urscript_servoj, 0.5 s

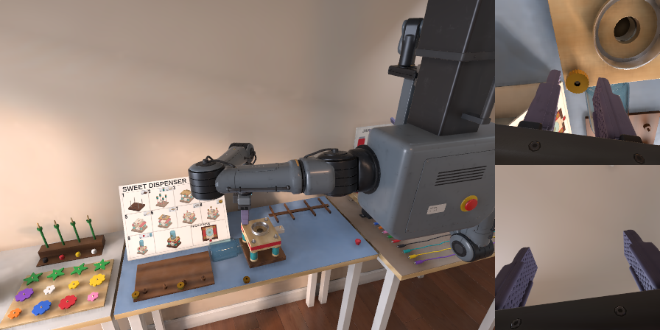R joints -10 6 1 138 -2 -20 -23, 513 -245 413, 95 6 30, 10 87 -49, 94. L joints 75 79 -85 116 -83 -7 -159, 368 426 140, 0 1 -100, -97 25 0, 37. Torso joints 446. Base. Camera -555 608 845, 88 -19 -44, -22 -98 -2
servoj([-0.1723, 0.1075, 0.0163, 2.4121, -0.0306, -0.3543, -0.4049]) # right
rq_move(0) # right
servoj([1.3057, 1.3868, -1.4791, 2.0160, -1.4431, -0.1207, -2.7775]) # left
rq_move(155) # left
set_torso([0.446])
set_base([0.000, 0.000, 0.0000])

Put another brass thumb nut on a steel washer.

servoj([-0.1749, 0.1054, 0.0166, 2.4112, -0.0315, -0.3510, -0.4064]) # right
servoj([1.7172, 1.4921, -1.8308, 2.0209, -1.4568, -0.0242, -2.6195]) # left
set_torso([0.447])
set_base([0.000, 0.000, 0.0003])
